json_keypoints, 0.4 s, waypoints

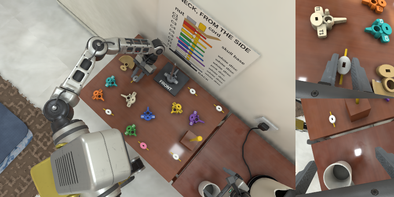R 438 -322 183, -10 42 -90, 97 23 0, 110. L 400 281 28, -70 -15 -69, -21 98 0, 24. Base. Camera 263 -67 1117, 12 19 -97, 86 -52 0
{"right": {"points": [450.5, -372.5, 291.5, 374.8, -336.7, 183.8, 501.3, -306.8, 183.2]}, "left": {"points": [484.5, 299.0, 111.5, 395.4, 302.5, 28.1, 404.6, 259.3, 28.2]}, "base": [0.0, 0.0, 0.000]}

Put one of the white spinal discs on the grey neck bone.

{"right": {"points": [450.4, -372.5, 291.5, 374.7, -336.8, 183.8, 501.2, -306.8, 183.2]}, "left": {"points": [482.5, 304.4, 158.1, 398.4, 288.5, 72.6, 409.2, 260.0, 72.7]}}
